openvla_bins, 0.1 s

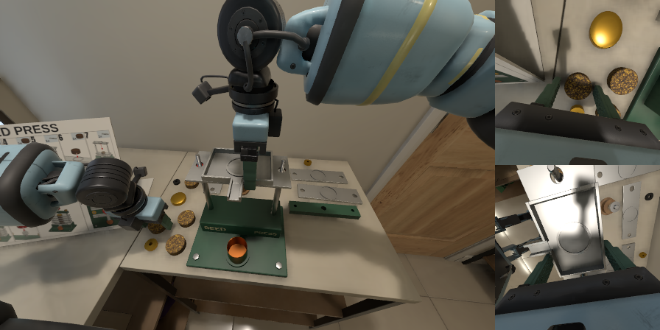R 9 0 332, 1 74 67, 9 -67 74, 90. L -256 165 463, 1 64 77, 100 7 -7, 62. Base. Head 5 42. Camera 451, 0 -74 -67

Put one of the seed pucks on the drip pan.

128 129 129 128 128 128 162 128 128 128 128 128 128 107 128 128 128 128 128
